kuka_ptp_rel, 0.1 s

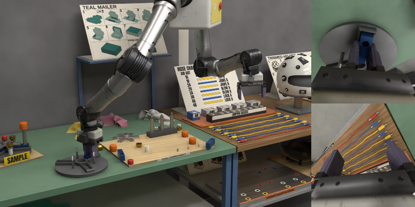R joints -3 -2 -139 106 3 -110 35, -253 0 222, -4 -4 -100, 96 26 -5, 94. L joints 12 49 -53 76 50 -53 -78, 349 420 43, -1 0 -100, -98 22 0, 19. Torso joints 604. Base. Camera -420 1914 672, 30 -92 -25, -95 -30 -2

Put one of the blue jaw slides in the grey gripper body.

R: PTP_REL {A1 -0.06, A2 -0.04, A3 0.00, A4 -0.06, A5 0.00, A6 0.02, A7 0.00}
L: PTP_REL {A1 -0.06, A2 0.06, A3 0.00, A4 0.05, A5 -0.02, A6 0.02, A7 0.03}
L: GRIP(34.4)
